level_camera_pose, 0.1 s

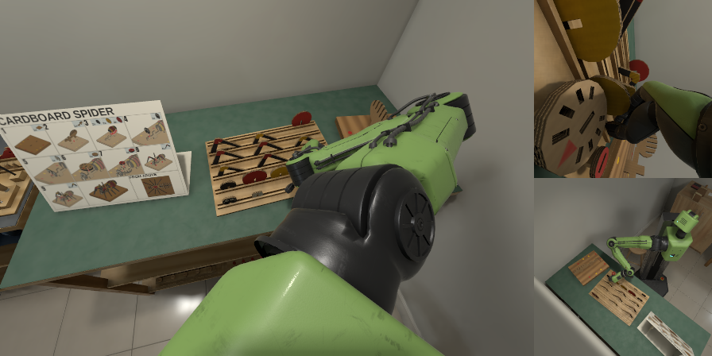R 194 567 428, 74 65 20, -27 0 96, 2, tips 15 38 124, 23 54 126, 6 54 125, -10 41 58. Base. Head -52 58. Camera 621, 0 85 53, 100 0 0
R548642357574565520473500596002t500500500i500500500m500500500r500500500 B500500500 E500500

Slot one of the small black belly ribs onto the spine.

R548635357574565520473500596000t501511496i499494498m500495498r500500499
